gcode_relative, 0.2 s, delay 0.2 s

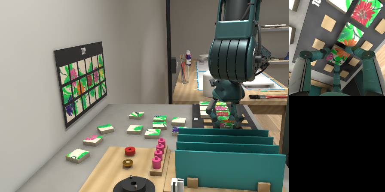R 98 -157 35, 2 -10 -100, -100 1 -2, 49, tips 0 -28 150, 30 17 152, -31 18 152. Base. Camera 208 659 366, 19 -94 -27, -98 -19 -5

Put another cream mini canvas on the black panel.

G91 G1 X-0.1 Y-0.1 Z-0.7 A0.0 B0.0 C0.0 S34.0
M100 (index) 2.7 1.8 0.7
M100 (middle) -2.1 1.1 1.0
